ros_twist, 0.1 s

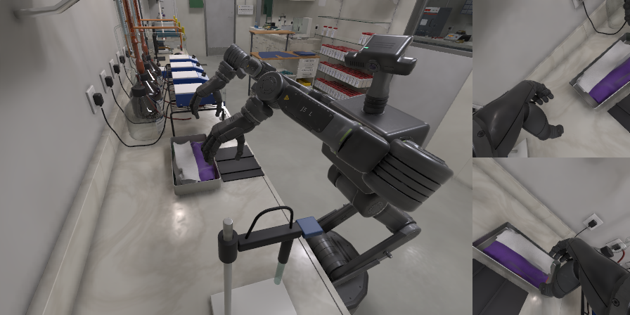R 565 -221 193, 6 0 -100, 100 7 7, 61, tips 15 9 124, 21 85 125, 4 85 125, -13 86 122, -28 88 109. L 564 54 188, 7 -1 -100, -99 14 -7, 61, tips 15 -9 124, 21 -84 126, 4 -85 125, -13 -85 121, -28 -87 109. Base. Camera 675 561 547, -23 -79 -57, -96 26 2

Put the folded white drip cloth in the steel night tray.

right_twist: {linear: {x: -0.097, y: 0.059, z: 0.016}, angular: {x: 0.00, y: 0.00, z: 0.00}}
right_gripper: {position: 0.068}
right_thumb: {thumb_x: 0.000, thumb_y: -0.010, thumb_z: 0.000}
right_index: {index_x: 0.000, index_y: 0.000, index_z: 0.000}
right_middle: {middle_x: 0.000, middle_y: 0.012, middle_z: 0.000}
right_ring: {ring_x: 0.000, ring_y: 0.013, ring_z: 0.000}
right_little: {little_x: 0.000, little_y: 0.000, little_z: 0.000}
left_twist: {linear: {x: -0.103, y: 0.069, z: 0.015}, angular: {x: 0.00, y: 0.00, z: 0.00}}
left_gripper: {position: 0.068}
left_thumb: {thumb_x: 0.000, thumb_y: 0.000, thumb_z: 0.000}
left_index: {index_x: 0.000, index_y: 0.000, index_z: 0.000}
left_middle: {middle_x: 0.000, middle_y: 0.000, middle_z: 0.000}
left_ring: {ring_x: 0.000, ring_y: 0.000, ring_z: 0.000}
left_little: {little_x: -0.001, little_y: -0.012, little_z: -0.010}
cmd_vel: {linear: {x: 0.000, y: 0.000}, angular: {z: 0.00}}
